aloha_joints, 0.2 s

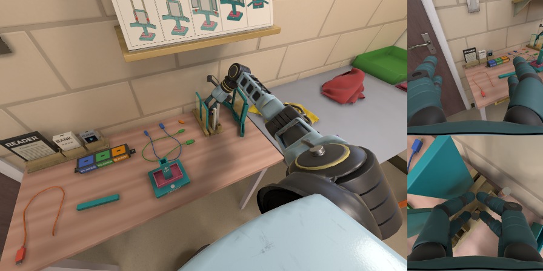R joints 39 47 -15 54 73 -75 47, 592 -469 65, 43 33 -84, 42 -90 -14, 1, tips 19 -7 131, 19 10 131, -19 15 132, -19 -15 131. L joints -10 14 72 123 -73 94 -147, 336 424 295, 84 -54 -7, -54 -83 -16, 112, tips 19 66 131, 19 -66 131, -19 -66 131, -19 66 131. Torso joints 657. Base. Head -39 50. Camera 112 -49 593, 50 -41 -76, -63 -78 0
[-0.179, 0.243, 1.260, 2.151, -1.271, 1.641, -2.574, 1.00, 0.019, 0.066, 0.131, 0.019, -0.066, 0.131, -0.019, -0.066, 0.131, -0.019, 0.066, 0.131, 0.679, 0.825, -0.259, 0.935, 1.276, -1.306, 0.816, 0.01, 0.019, -0.007, 0.131, 0.019, 0.010, 0.131, -0.019, 0.015, 0.132, -0.019, -0.015, 0.131, 0.657, 0.000, 0.000, 0.000, -0.682, 0.866]

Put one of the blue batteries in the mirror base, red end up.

[-0.179, 0.243, 1.260, 2.151, -1.271, 1.641, -2.574, 1.00, 0.019, 0.066, 0.131, 0.019, -0.066, 0.131, -0.019, -0.066, 0.131, -0.019, 0.066, 0.131, 0.689, 0.842, -0.255, 0.969, 1.276, -1.335, 0.845, 0.00, 0.019, -0.005, 0.132, 0.019, 0.005, 0.131, -0.019, 0.015, 0.131, -0.019, -0.014, 0.131, 0.657, 0.000, 0.000, 0.000, -0.681, 0.866]
